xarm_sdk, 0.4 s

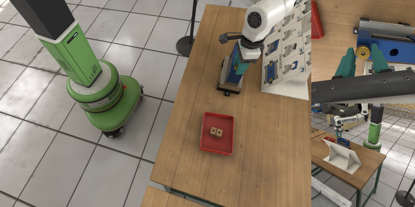R 855 39 982, 0 0 -100, -42 91 0, 36. Base. Camera 811 -501 1561, -28 40 -87, 90 43 -8
arm.set_servo_cartesian([855.4, 39.1, 982.3, 179.9, 0.2, -155.3])
arm.set_gripper_position(325)
base.move(0.0, 0.0, 0.0)

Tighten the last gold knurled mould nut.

arm.set_servo_cartesian([855.7, 39.0, 981.7, 180.4, 0.1, -98.8])
